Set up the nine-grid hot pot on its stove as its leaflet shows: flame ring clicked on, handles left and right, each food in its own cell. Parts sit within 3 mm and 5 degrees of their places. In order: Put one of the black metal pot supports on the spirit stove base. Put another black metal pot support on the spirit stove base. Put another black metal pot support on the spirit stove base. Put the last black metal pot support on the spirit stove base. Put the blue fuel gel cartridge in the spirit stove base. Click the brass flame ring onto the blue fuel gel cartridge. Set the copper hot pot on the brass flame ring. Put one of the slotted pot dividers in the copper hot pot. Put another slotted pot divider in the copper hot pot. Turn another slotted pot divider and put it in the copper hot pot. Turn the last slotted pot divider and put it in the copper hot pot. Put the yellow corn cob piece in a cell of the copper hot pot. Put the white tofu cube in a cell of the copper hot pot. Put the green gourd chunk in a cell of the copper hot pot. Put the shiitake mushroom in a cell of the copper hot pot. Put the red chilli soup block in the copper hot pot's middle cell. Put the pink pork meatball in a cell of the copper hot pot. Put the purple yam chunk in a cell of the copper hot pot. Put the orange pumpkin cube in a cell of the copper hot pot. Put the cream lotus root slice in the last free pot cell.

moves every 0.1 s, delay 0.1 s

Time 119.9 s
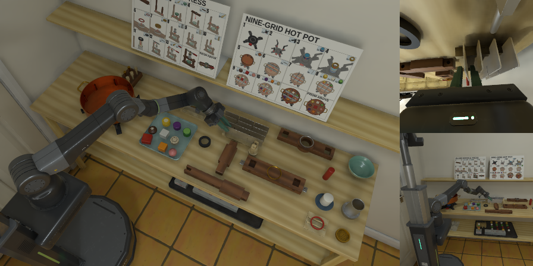C558 R539820460566567467544500590018e427746438

hold
R499490499
R499481499
R499477499499500499500
R499480498
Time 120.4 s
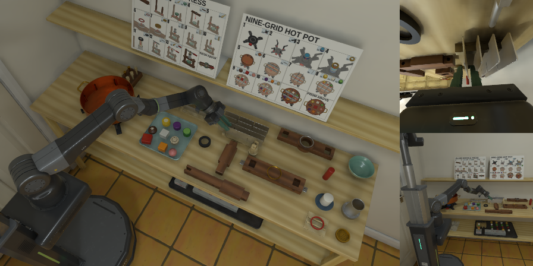C558 R539815460567567467544500590018e426742437

R498484492496500498500
R494488487495500498500
R481495492
R467498501
R458502507502500500500
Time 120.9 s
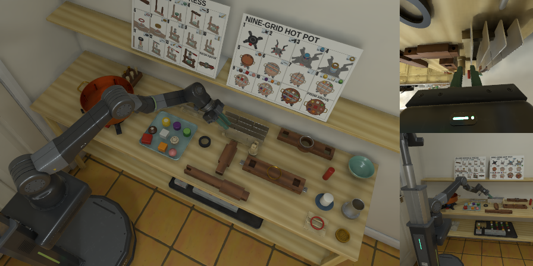C558 R534809457568564464544504590018e422731436

R458504508504501501500
R466504506504501502500
R476503504
R487501501501500501500
R495500500
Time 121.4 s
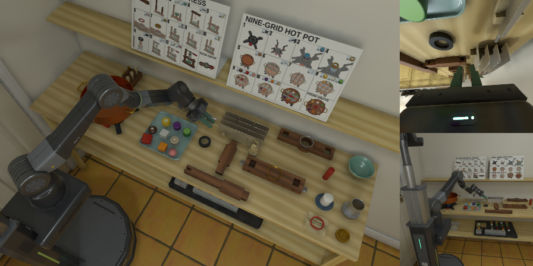C558 R517811460567566467545500590018e415721437

hold
hold
B500499500
B500491499
B500478498
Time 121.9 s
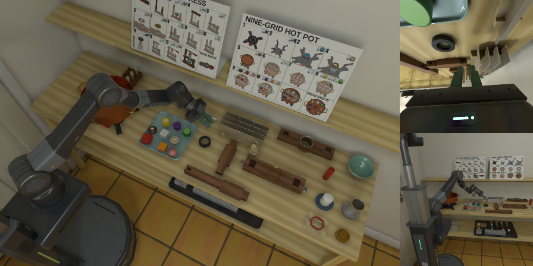C558 R517811459567567467545500590018e416721437

B500470498
B500474498
B500487499
hold
hold
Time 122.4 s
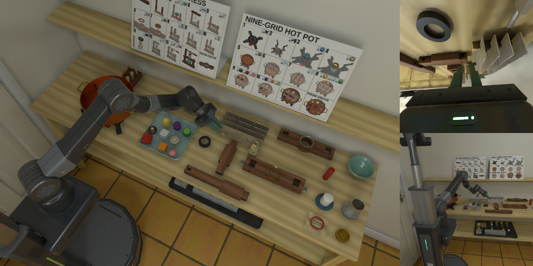C558 R527812454566567466545500589018e425721432

hold
hold
hold
hold
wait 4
R510494507499500498500
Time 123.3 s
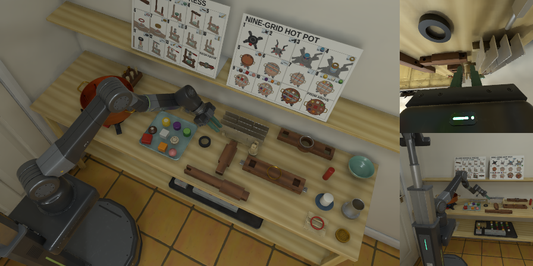C558 R527812454566567466545500589018e425721432

R522489515498499495500
R530491524496499493500
R533494528495499493500
R530499527495499494500
R523499522496500494500
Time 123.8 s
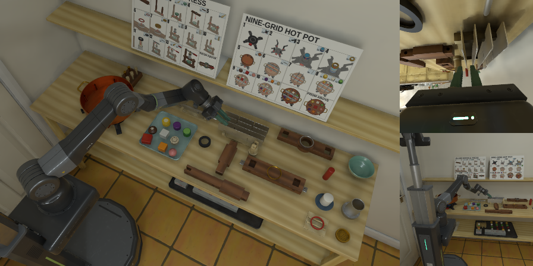C558 R541809465572559464544502590018e430742439

R515497516499500495500
R509494510501500496500
R504494504
hold
R499499500
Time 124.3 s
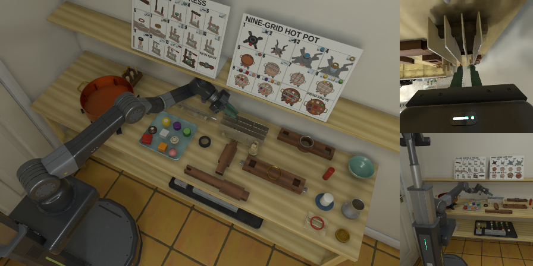C558 R547807471576554462544500590018e432754441

hold
hold
hold
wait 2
R495506502500500499500
R491513504
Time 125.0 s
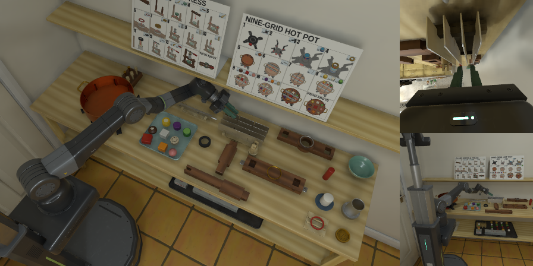C558 R547808471576553463544500590018e432754442

R493516503
R497515500
R499516499
R499512499
R498507499
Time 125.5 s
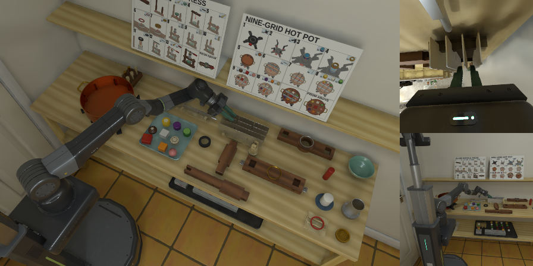C558 R546817473576553462544500590018e432759443

hold
hold
R499498500500500500482
hold
hold
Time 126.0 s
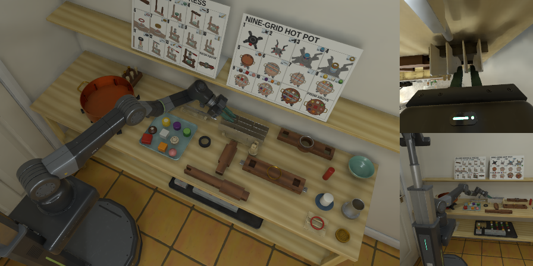C558 R546818473576553462544500590018e432759443

hold
hold
hold
hold
hold
R499490500
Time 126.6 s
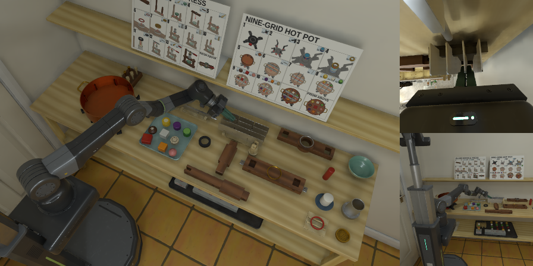C558 R546818473576553462544500590002e432759443

R498481500
R493475504
R485476509500499500500
R473479516500498499500
R464482517
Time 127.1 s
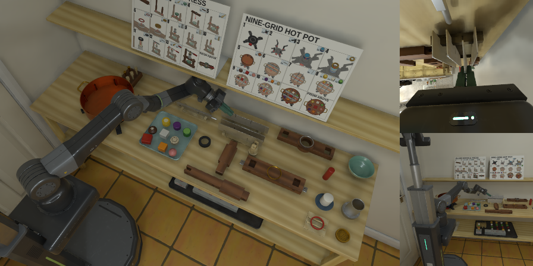C558 R540808477577553464543500590002e428747444

R462483507499502498500
R467484493498506497500
R475488481499508498500
R479493475499509499500
R477500473500510501500
